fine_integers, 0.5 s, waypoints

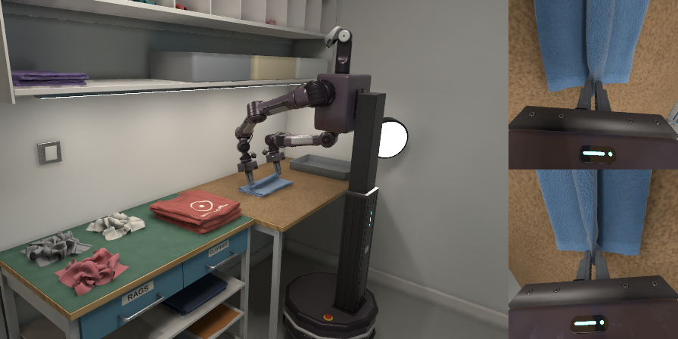R 476 -139 858, -31 0 -95, 95 0 -31, 6. L 473 148 859, -30 0 -95, -95 0 30, 6. Base. Camera -724 1758 1517, 57 -78 -28, -80 -60 3
47600,-13882,85754,-20504,-20536,3288,600,47345,14817,85882,20580,-20540,-3205,598,0,0,0

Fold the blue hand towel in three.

49353,-13925,84201,-20284,-20333,3667,344,49283,14778,84250,20378,-20328,-3575,361,14,-2,0
